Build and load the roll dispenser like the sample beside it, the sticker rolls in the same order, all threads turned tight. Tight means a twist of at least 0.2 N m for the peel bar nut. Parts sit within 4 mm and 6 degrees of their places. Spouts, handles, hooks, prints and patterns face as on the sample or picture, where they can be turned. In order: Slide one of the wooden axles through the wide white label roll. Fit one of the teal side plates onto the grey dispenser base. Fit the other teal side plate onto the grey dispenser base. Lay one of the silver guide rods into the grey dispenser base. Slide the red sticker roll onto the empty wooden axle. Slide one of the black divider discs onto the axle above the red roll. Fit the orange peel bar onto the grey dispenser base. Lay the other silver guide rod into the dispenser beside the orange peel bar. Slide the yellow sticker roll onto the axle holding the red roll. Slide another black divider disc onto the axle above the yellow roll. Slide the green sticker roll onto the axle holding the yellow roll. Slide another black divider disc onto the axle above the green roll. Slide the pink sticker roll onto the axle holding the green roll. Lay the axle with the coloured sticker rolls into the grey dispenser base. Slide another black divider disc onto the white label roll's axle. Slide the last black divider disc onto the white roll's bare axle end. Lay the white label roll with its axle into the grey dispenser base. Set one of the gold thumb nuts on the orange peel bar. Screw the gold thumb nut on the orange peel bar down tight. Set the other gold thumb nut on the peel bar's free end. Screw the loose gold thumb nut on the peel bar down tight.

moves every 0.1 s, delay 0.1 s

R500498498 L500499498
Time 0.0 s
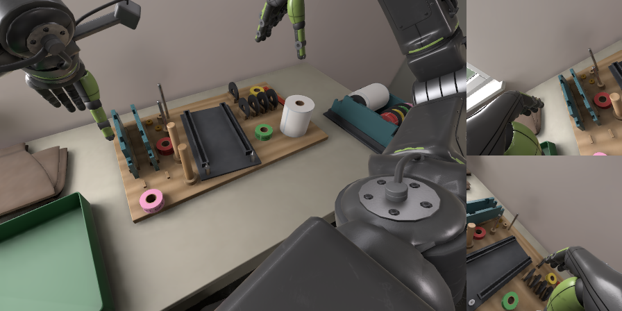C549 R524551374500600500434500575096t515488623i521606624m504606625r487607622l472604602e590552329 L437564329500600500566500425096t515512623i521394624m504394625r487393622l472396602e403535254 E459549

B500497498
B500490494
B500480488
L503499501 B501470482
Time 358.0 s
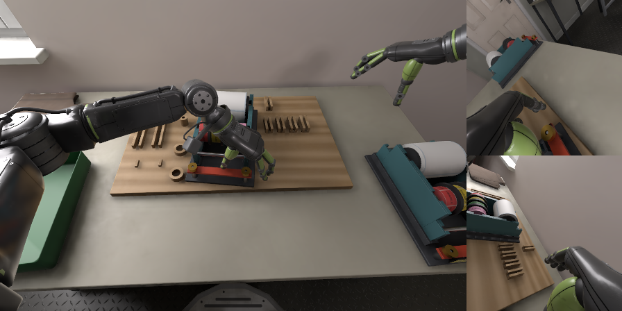C552 R586581367481598506431483570096t515488623i521606624m504607626r488607621l472604602e622554276 L507617331500600500403500523088t515504625i523403627m506400626r490460566l478461559e417567307 E500552

L500499499500500500500t500490500m500511500
Lt500491500i500507499m500512500
Lt500490500i500510500m500512500
Lt500490500i500510500m500512500
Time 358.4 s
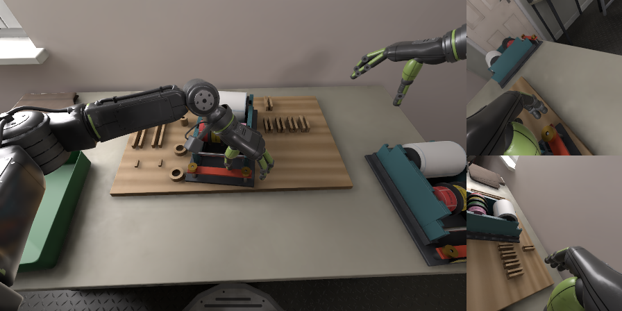C552 R586581367481598506431483570096t515488623i521606624m504607626r488607621l472604602e622554276 L507617331500600500403500523067t515494625i523411626m506413626r490460566l478461559e417567307 E500552

Lt500491500i500511500m500512500
Lt500491500i500511500m500512500
Lt500491500i500512500m500506500
Lt500491500i500506500m500505500
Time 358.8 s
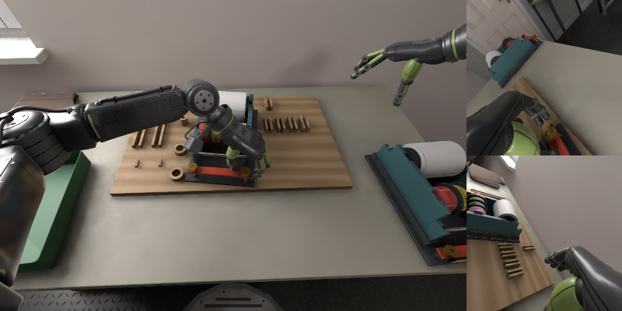C552 R586581367481598506431483570096t515488623i521606624m504607626r488607621l472604602e622554276 L507617331500600500403500523038t515481625i523427626m506428626r490460566l478461559e417567307 E500552

Lt500496500i500504500
Lt500498499i500503499m500503499
Lt500499500i500501500m500501500
Lt500499500
Lt500499500
hold
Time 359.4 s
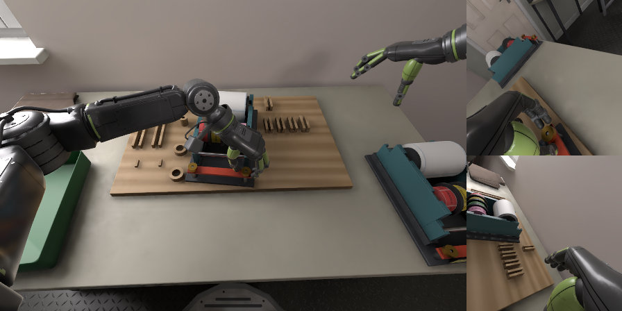C552 R586581367481598506431483570096t515488623i521606624m504607626r488607621l472604602e622554276 L507617331500600500403500523029t515475625i523431626m506431626r490460566l478461559e417567307 E500552

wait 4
L499499499500498500500
L499499499500488500500
L499499499500478500500
L498499499500473500500e488491497
L499499498500474499500
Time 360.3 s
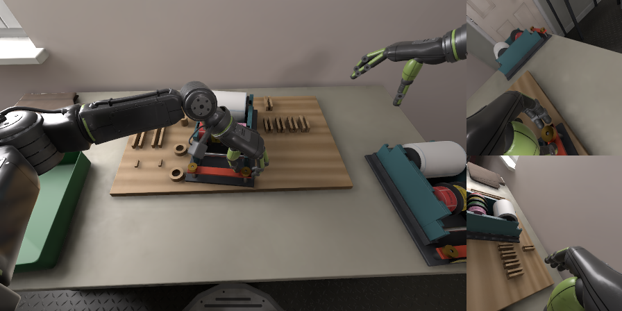C552 R586581367481598506431483570096t515488623i521606624m504607626r488607621l472604602e622554276 L507617331499600500400499506029t515475625i523431626m506431626r490460566l478461559e414566306 E500552

L500498499500484499500
hold
L499499499500499500500
hold
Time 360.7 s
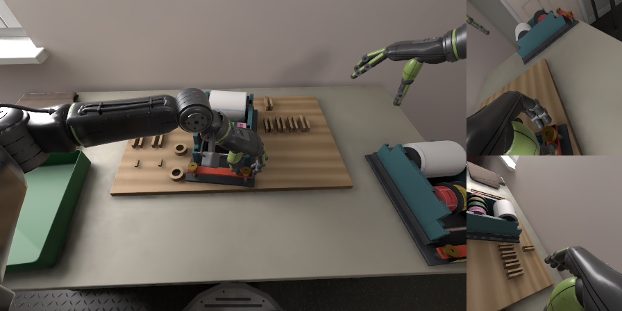C552 R587581367481598506431483570096t515488623i521606624m504607626r488607621l472604602e622554277 L507617331500600500402500482029t515475625i523431626m506431626r490460566l478461559e412563305 E500552

hold
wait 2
L499500499
hold
L498500499
